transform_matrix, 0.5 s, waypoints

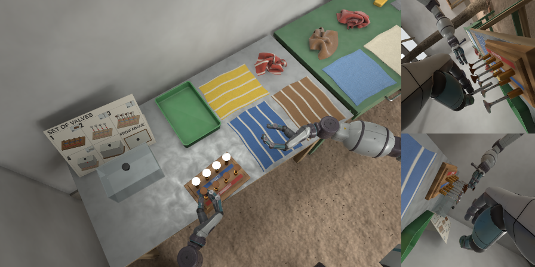R 797 -222 174, 88 47 -1, -47 88 0, 41, tips 21 27 153, 30 88 155, 6 89 154. L 743 169 154, 94 -35 -5, 35 94 -1, 3, tips 21 -45 153, 29 -68 154, 6 -69 154. Base. Camera 526 261 1268, 37 -20 -91, -58 -81 -6
right matrix: -0.008 -0.469 0.883 0.797 0.000 0.883 0.469 -0.222 -1.000 0.004 -0.007 0.174; gripper: 0.041; thumb: 0.021 0.027 0.153; index: 0.030 0.088 0.155; middle: 0.006 0.089 0.154
left matrix: -0.051 0.351 0.935 0.743 0.007 0.936 -0.351 0.169 -0.999 -0.011 -0.051 0.154; gripper: 0.003; thumb: 0.021 -0.045 0.153; index: 0.029 -0.068 0.154; middle: 0.006 -0.069 0.154
base: 0.000 0.000 0.000

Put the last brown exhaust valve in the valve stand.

right matrix: -0.007 -0.469 0.883 0.798 0.001 0.883 0.469 -0.222 -1.000 0.004 -0.006 0.174
left matrix: -0.035 0.349 0.936 0.741 0.004 0.937 -0.350 0.164 -0.999 -0.009 -0.034 0.145; gripper: 0.000; thumb: 0.022 -0.058 0.149; index: 0.029 -0.059 0.151; middle: 0.006 -0.064 0.152
